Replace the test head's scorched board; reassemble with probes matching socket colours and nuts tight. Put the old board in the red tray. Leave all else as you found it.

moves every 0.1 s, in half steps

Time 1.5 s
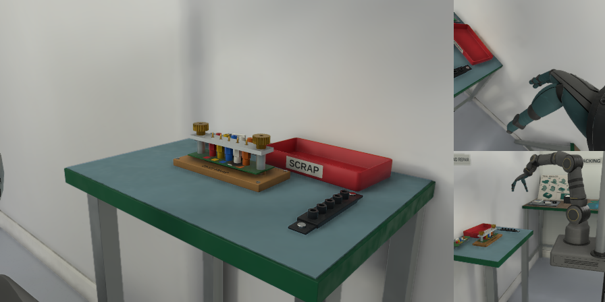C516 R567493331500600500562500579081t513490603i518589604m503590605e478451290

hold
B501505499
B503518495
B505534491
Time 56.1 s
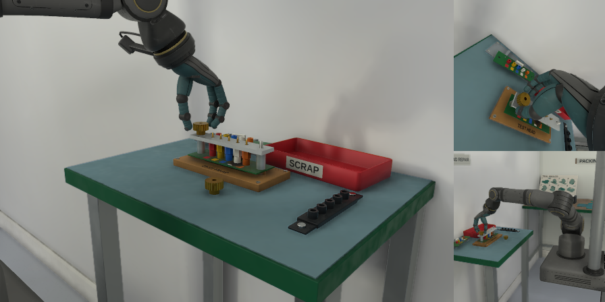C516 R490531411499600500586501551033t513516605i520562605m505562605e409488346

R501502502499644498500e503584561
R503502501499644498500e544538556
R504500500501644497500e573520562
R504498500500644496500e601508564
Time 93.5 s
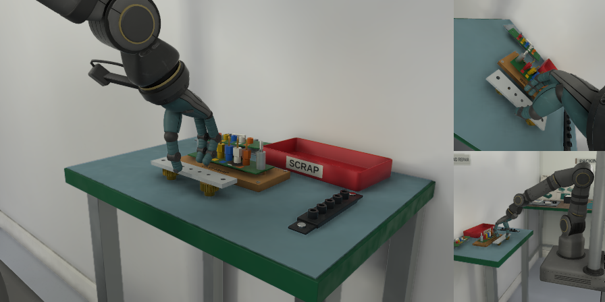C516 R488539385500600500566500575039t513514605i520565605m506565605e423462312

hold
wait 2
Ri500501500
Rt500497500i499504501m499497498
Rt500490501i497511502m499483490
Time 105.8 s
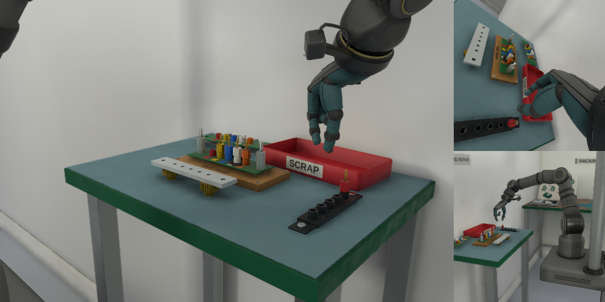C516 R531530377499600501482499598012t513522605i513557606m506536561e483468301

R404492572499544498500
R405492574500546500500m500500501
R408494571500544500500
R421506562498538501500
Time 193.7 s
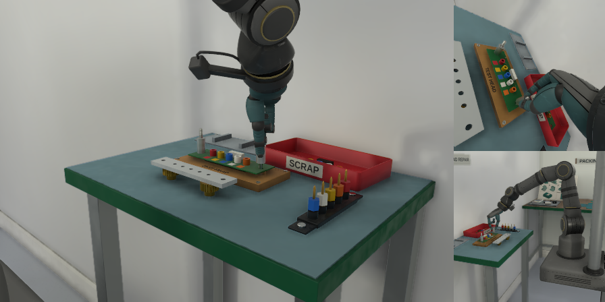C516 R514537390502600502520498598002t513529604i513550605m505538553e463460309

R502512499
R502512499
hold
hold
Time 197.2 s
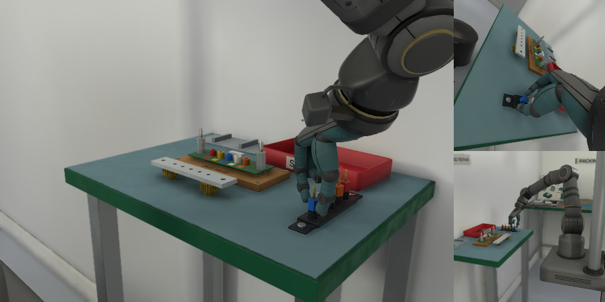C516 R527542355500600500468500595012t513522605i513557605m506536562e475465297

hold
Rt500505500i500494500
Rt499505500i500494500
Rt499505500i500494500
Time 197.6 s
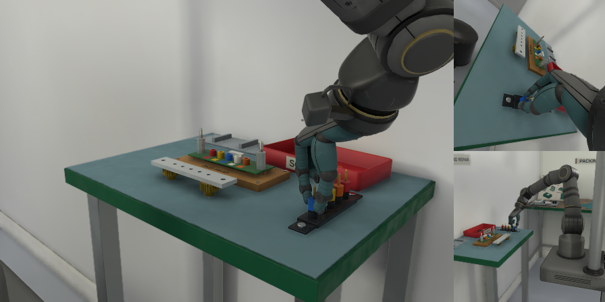C516 R527542355500600500468500595004t513527605i513551606m506536562e475465297

Rt499503500i500497500
Rt501504498i501495498
Rt501508497i501491496m500500498
Rt501511496i502488495m500500497
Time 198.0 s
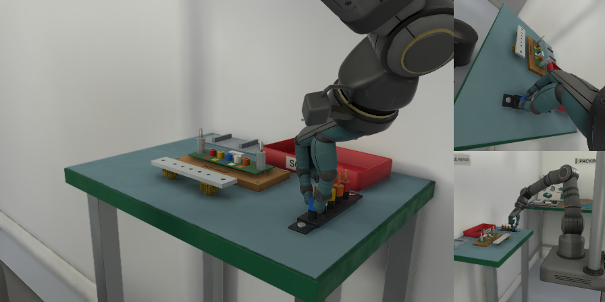C516 R527542355500600500468500595002t513528604i513549606m506536562e475465297

Ri502489496
R500496500m500500497
R500490500
R500480500t501510497m500500497
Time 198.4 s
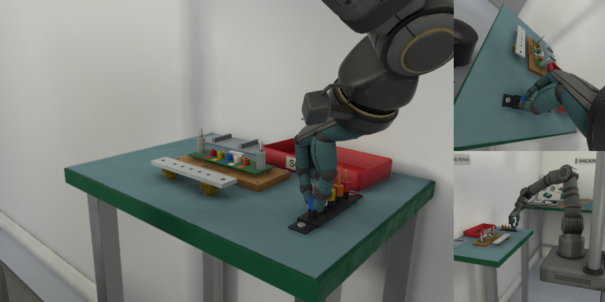C516 R527542355500600500468500595001t513529604i513549605m506537558e475465297

R501468502
R496460511500504500500
R488458526500508500500m500500498
R474460551497516499500
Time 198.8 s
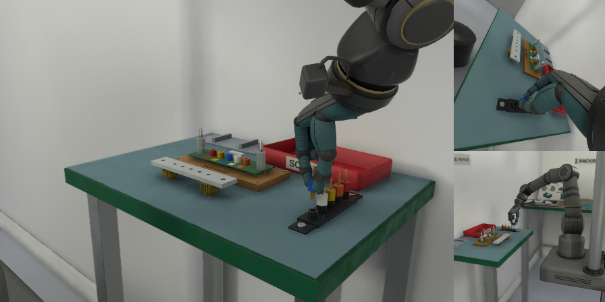C516 R526536357500600500470500595001t513529604i513549605m506537556e472463299

R459464579497526499500
R445468601497532499500t502510497m500501498
R438470613498536501500
R435480617498538501500
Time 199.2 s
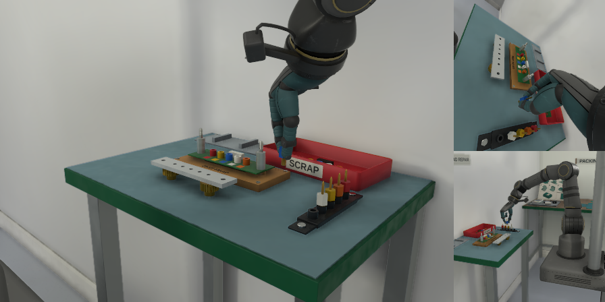C516 R518530372500600498486502599002t513529604i513549605m506538553e463459306

R436494619498540501500
R439514615497538499500
R442530612497536499500
R450534597500532500500
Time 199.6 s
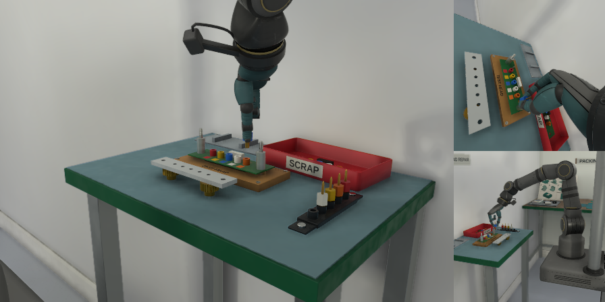C516 R508531391500600496508504600002t513529604i514549605m506538553e460459310

R462528572500524500500
R478518545500516500500
R491508522
R497504508
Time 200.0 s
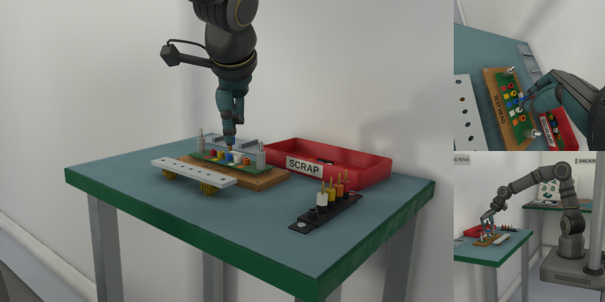C516 R503535401499600496519504598002t513529604i514549605m506538553e463460313

hold
hold
hold
R502500499502500499500
R500500500502500495500
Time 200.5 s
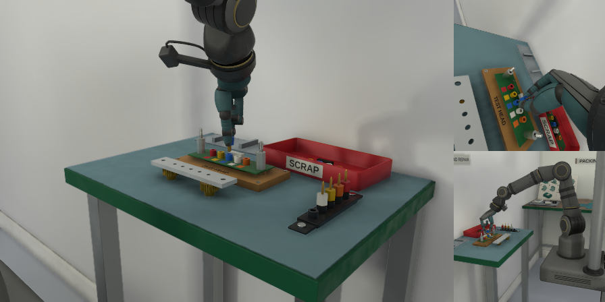C516 R502535401499600496520504598002t513529604i514549605m506538553e463460313

R499500498503500492500
R500502500
R500506500
R500506500
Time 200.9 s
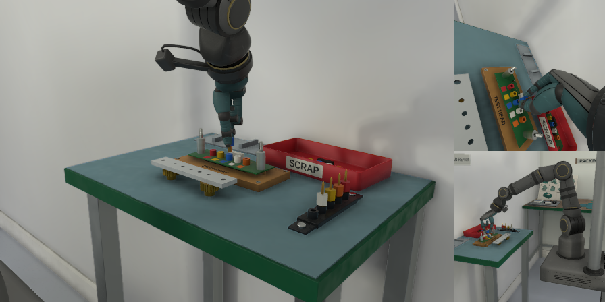C516 R502536401503600497520502598002t513529604i514549605m506538553e462460313

R500506500
R502506499
R502506499
hold
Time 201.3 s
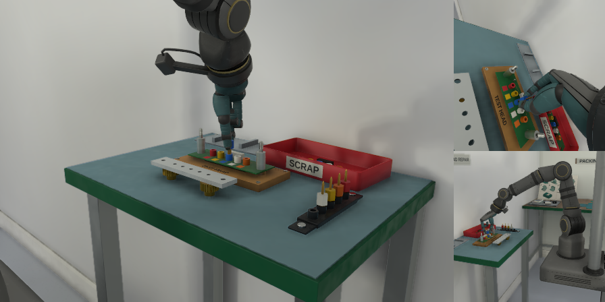C516 R502537401503600497520502598002t513529604i514549605m506538553e462460313

hold
hold
R500502500t501515495i502486495
R500506500t502516494
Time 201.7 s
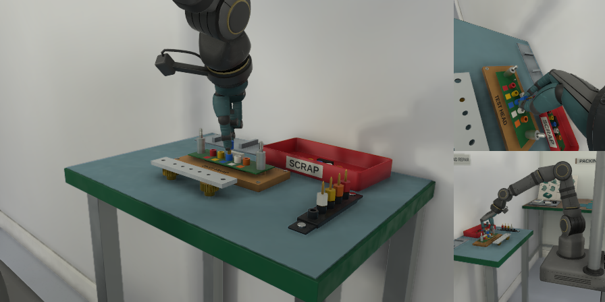C516 R502537401503600497520502598002t513529604i513548605m506538553e462460313

R501508502i503485494
R503510501t502516494
R503510501
R502510499
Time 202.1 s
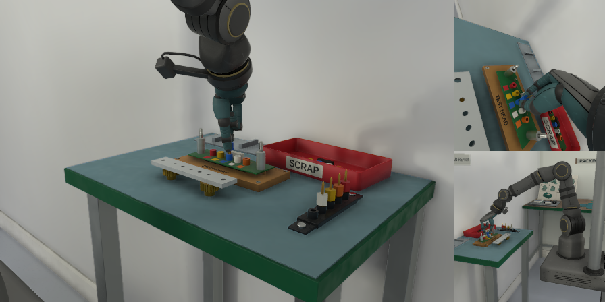C516 R502538401503600497520502598001t514530604i515549606m506538553e463460314

R502510499
R502512499
R502512499
hold
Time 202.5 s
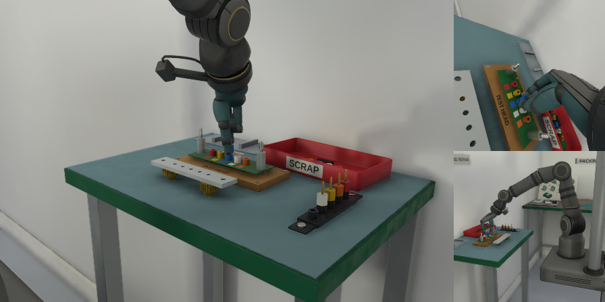C516 R502539401503600497520502598001t513530604i515549606m506538553e464460314

hold
hold
hold
hold
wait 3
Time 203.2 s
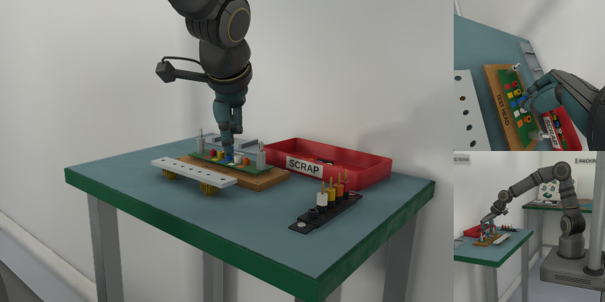C516 R502539401503600497520502598001t513530604i515549605m506538553e464460314

R500504500t502511497i500488496
R500502500t501503499i500497499
R502500499500500500500t500499500i500501500
Rt500499500i501501500
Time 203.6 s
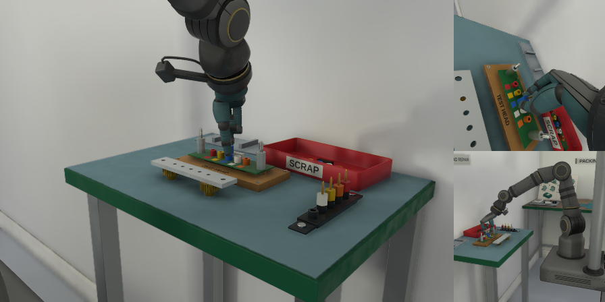C516 R502539401503600497520502598004t513528604i514550606m506538553e464460314

Rt500499500i500502500
R502498499t500498500i500502500
R500488500t500494500i500507500m500500502
R500472500i499506500m500499505
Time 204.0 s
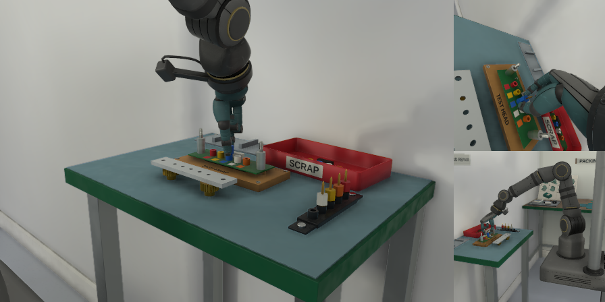C516 R502538401503600497520502598009t513524604i515555606m506538554e463460313

R500448500m500499506
R503432496500498500500i499501500m500499506
R509434487500494500500
R522450471500490500500i499500500m499500503
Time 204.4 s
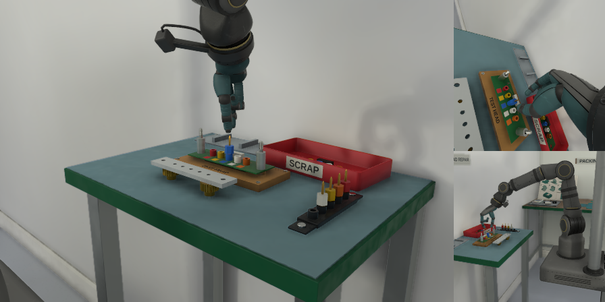C516 R503528400503600498518502598012t513522604i513557606m506536561e458459313

R538476446501480502500
R554498424501472502500
R566512404502466504500
R573516395502462504500
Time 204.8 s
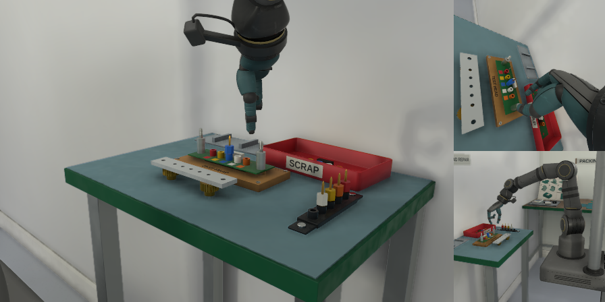C516 R512528387502600499503501600013t513522604i513557606m505536562e457458311

R575516391502460504500e556510465
R575516391501460502500e566516458
R573516395501462502500
R567518402499464503500
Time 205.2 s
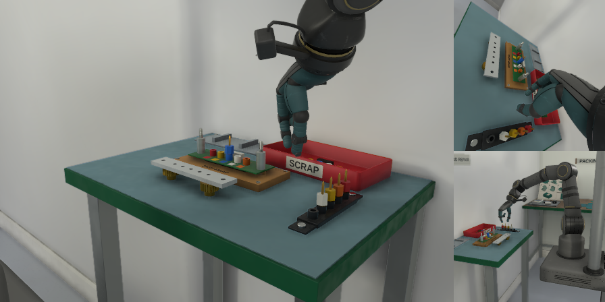C516 R524530369501600500480500598013t513522604i513557606m505536562e467461305

R556526419499472503500
R540534442499480503500
R523546466500488500500
R511554486
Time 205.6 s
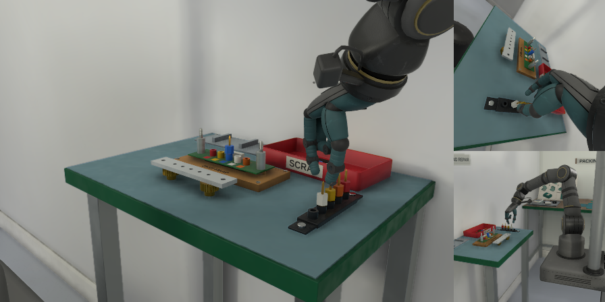C516 R530536359500600501468500595013t513522604i513557606m505536562e476465299

R504548496
R500536500
R501520502
hold
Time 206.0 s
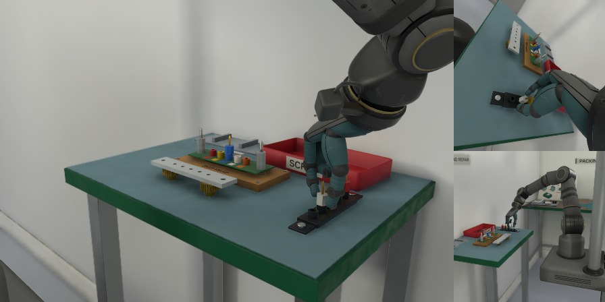C516 R531542359500600500468500595013t513522604i513557606m505536562e479466298

hold
hold
R497498499
hold
hold
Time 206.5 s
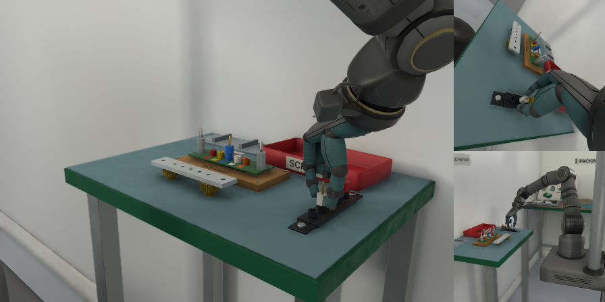C516 R530542359501600500468500595013t513522604i513557606m505536562e479466299

hold
R500500500
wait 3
Rt500503500i500496500
Rt500505500i500493500
hold
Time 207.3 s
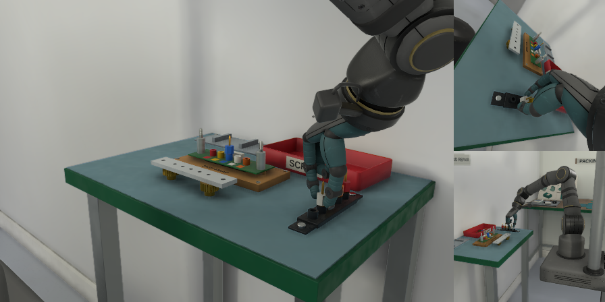C516 R530542359501600500468500595007t513525604i513553606m505536562e479466299

Rt500504500i501493499
Rt500504500i501493500
Rt500504500i501494500
Rt500502499i501496498
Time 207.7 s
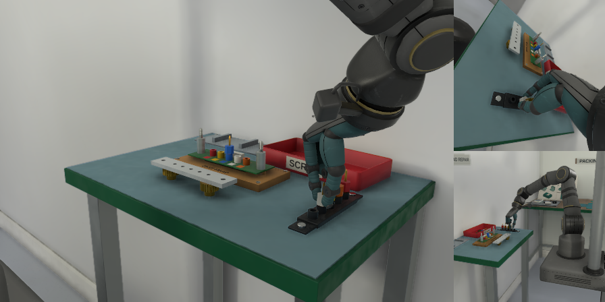C516 R530542359500600500468500595003t513527605i514549607m505536562e478466299

Rt500506498i501493496m500500498
Rt501511496i502489495m501500497
Ri501490496
Rm500500497
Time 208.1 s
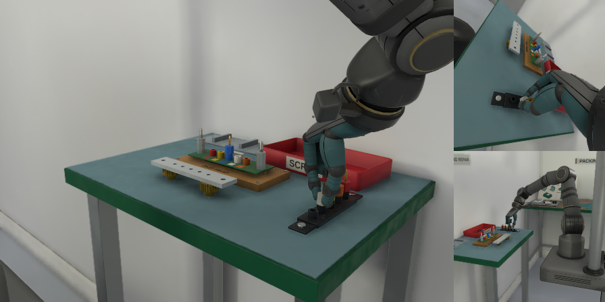C516 R530542359500600500468500595002t513528604i513548605m506536559e479466299

R500494500
R500486500m500500497
R500476500
R499468503
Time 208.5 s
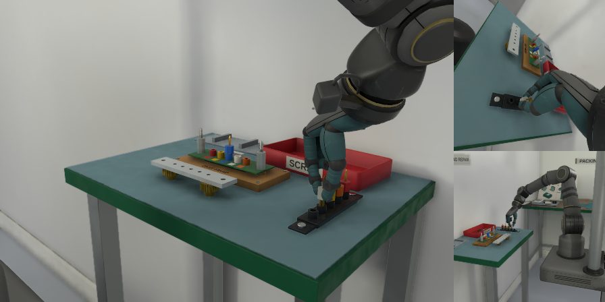C516 R530540359500600500468500595002t513528604i513548605m505537556e478466299

R495460512500504500500m500500498
R486456525498510501500
R470458548498518501500
R455462571497526499500m500501498
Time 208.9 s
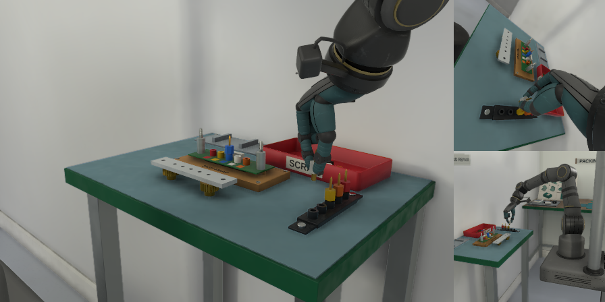C516 R527533364500600499474501597002t513528604i513548605m505537555e473463301

R444464590497534499500
R438466600497538499500
R435468604499540498500
R435476604499540498500
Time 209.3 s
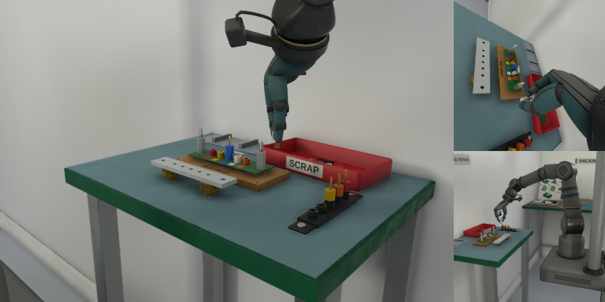C516 R517527380501600498496502600002t513528604i513548605m506538553e463460308

R436496601499538498500
R442516594499536498500
R452536575499528498500
R465544555499520498500
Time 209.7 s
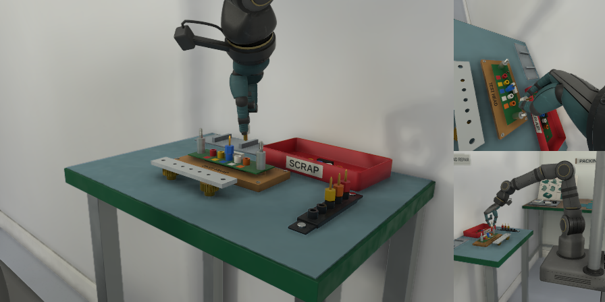C516 R507530395501600496516504599002t513528604i513548605m506538553e459459312

R480540532500512500500
R492530515
R498518505
hold
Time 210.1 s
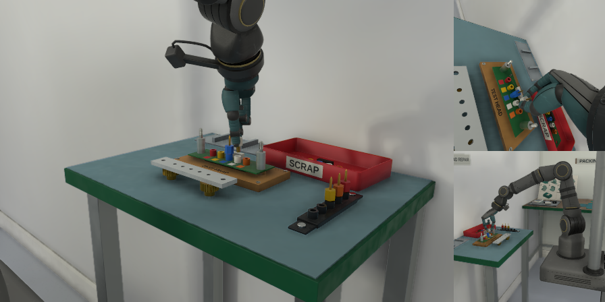C516 R505535398501600496519504598002t513528604i513548605m506538553e462460313

hold
hold
hold
R502500499496500504500
R502502499492500506500
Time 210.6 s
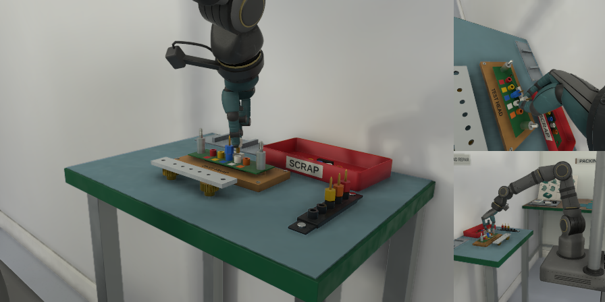C516 R505535398500600495519505598002t513528604i513548605m506538553e463460313

R503504501
R503506501496500504500
R502506499
R502506499
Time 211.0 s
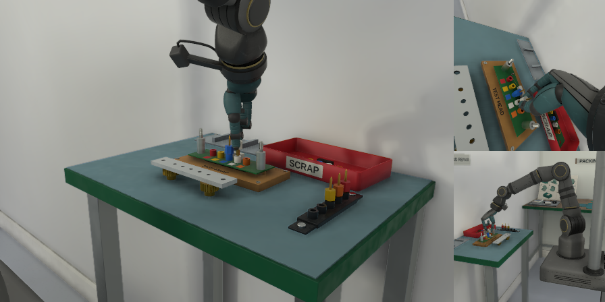C516 R505536398498600492519508598002t513528604i513548605m506538553e465461313

R500506500
hold
R500504500
hold
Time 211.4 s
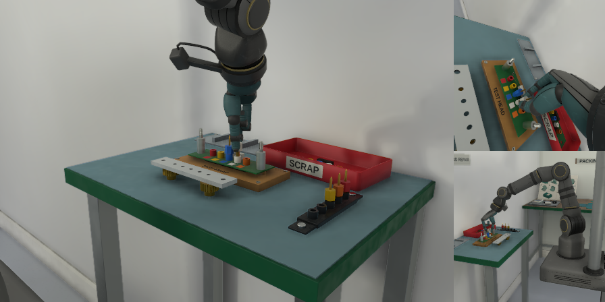C516 R505537398498600492519508598002t513528604i513548605m506538553e465461314

hold
hold
R502502499t502514495i503486494
R502504499t502515495i503485494
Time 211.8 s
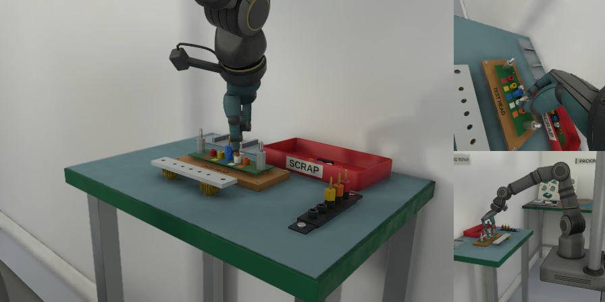C516 R505537398498600492519508598002t513528604i514548605m506538553e465461314

R502508499
R500510500i501485494
R500510500
R500512500
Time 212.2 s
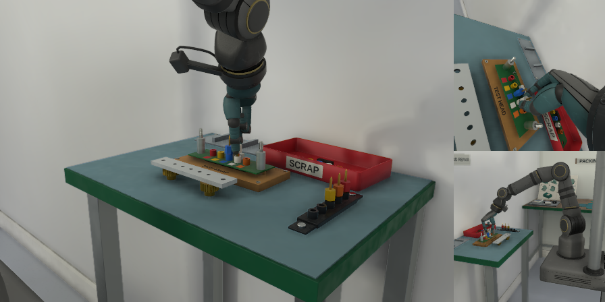C516 R505538398498600492519508598002t513528604i513548605m506538553e466461314

R502512499
R502514499
R502512499
hold
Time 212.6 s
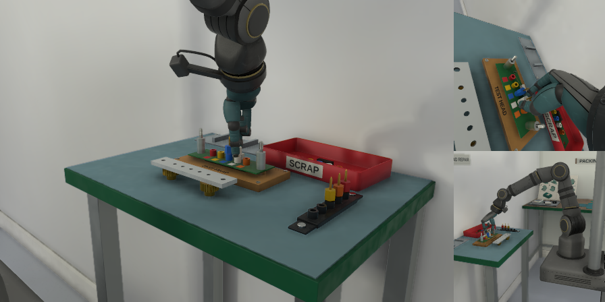C516 R505539398498600492519508598002t513528604i513548605m506538553e467461314

hold
hold
R502504499500500500500t501511496i502489496
R500500500t501504499i501496499
Rt500499500i500501500
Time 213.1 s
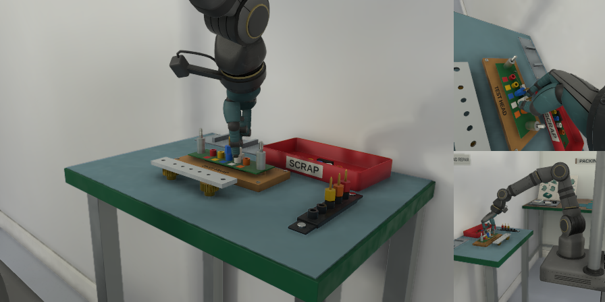C516 R505539398498600493519508598003t513528604i514548605m506538553e467461314

Rt500499500i500501500
Rt500498500i499502500
R502498499t500498500i499502500
R502486499t500495500i499507500m500500501
R502468499m500499504
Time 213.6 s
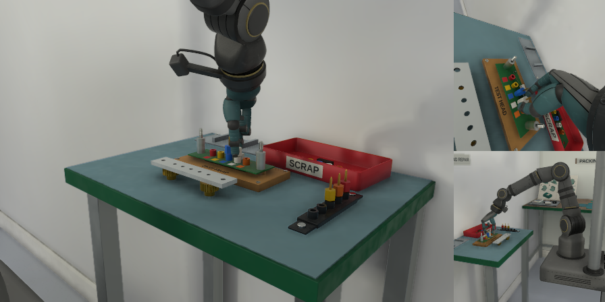C516 R505538398498600492519508598010t513523604i513554605m506538554e466461314

R502442499t500498500i500505500m500499503
R503424496500498500500t500499500m500499506
R514430484502492499500
R529450463502486499500m500500504
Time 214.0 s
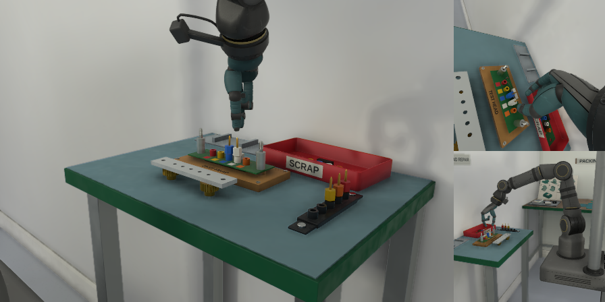C516 R506527397498600493517507598012t513522604i513557605m506536560e462460313

R551478437504474500500
R569500414505466502500m500500502e526504471
R582514399507458501500e548510463
R585518393507456501500
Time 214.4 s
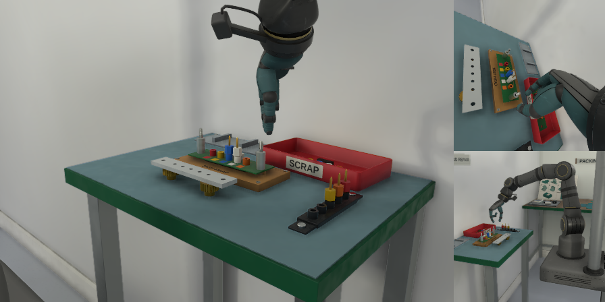C516 R518527383499600496497504600013t513522604i513557605m506536562e464460309

R587518392506454499500
R582520396506456499500
R571530413504462500500
R554540433504472500500
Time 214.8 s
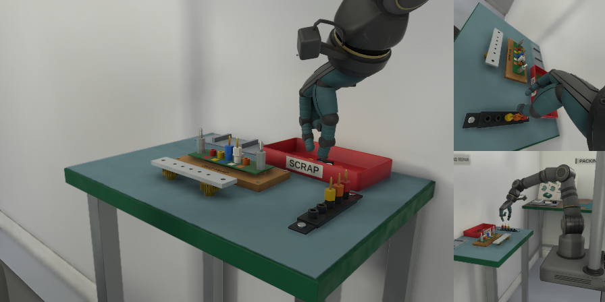C516 R531531366500600500473500596013t513522604i513557605m506536562e476464301

R531554460502484499500
R517562480500492500500
R505556493
R502542499
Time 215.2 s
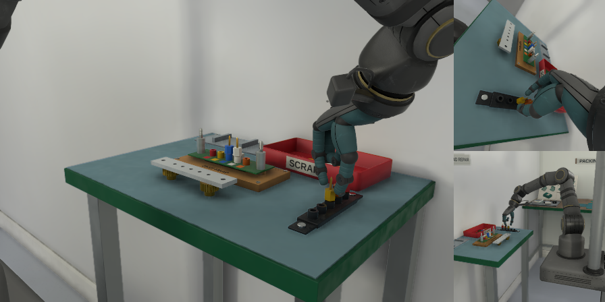C516 R534541362500600500468500595013t513522604i513557605m506536562e482469298

hold
hold
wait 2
Rt500502500i500497500
Rt500504500i500495500
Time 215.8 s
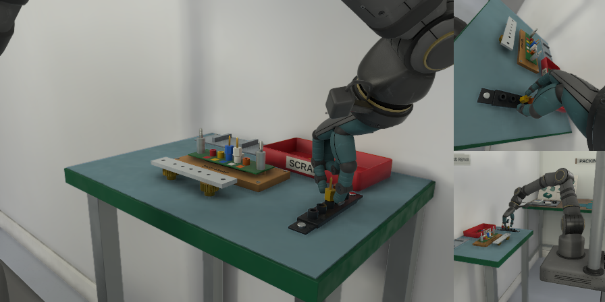C516 R534542362500600500468500595012t513522604i513557605m506536562e483469298

Ri500495500
Rt499504500i500494500
Ri500494500
Rt500503500i501494500
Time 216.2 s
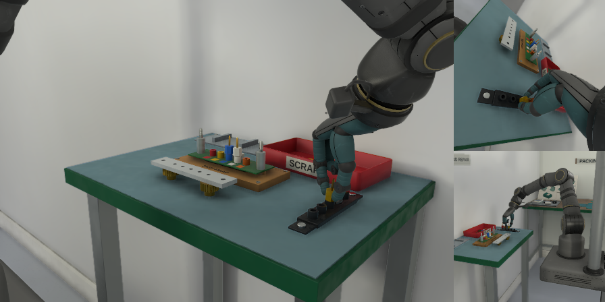C516 R534542362500600500468500595004t513526604i513550606m506536562e483469298

Rt500504500i500499499
Rt501502499i501495498
R500502500t501506498i502491497m500500498
Rt501510497i502487496m500500497
